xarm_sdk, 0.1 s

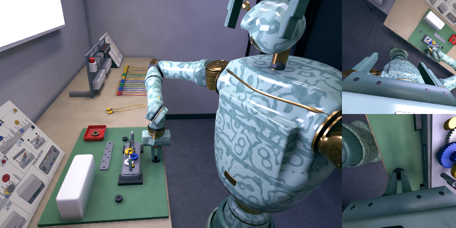R 319 -265 34, 1 0 -100, 94 -35 1, 13. L 298 107 594, 17 0 -99, 0 -100 0, 110. Base. Camera 594 389 631, -40 -78 -48, -90 44 4
right.set_servo_cartesian([319.0, -265.3, 33.5, 179.4, 0.0, 69.7])
right.set_gripper_position(99)
left.set_servo_cartesian([298.3, 107.2, 594.5, 180.0, -9.9, 0.2])
left.set_gripper_position(850)
base.move(0.0, 0.0, 0.0)

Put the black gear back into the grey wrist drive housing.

right.set_servo_cartesian([319.3, -265.4, 39.1, 179.4, -0.1, 69.7])
right.set_gripper_position(60)
left.set_servo_cartesian([298.3, 107.1, 594.5, 180.0, -9.9, 0.2])
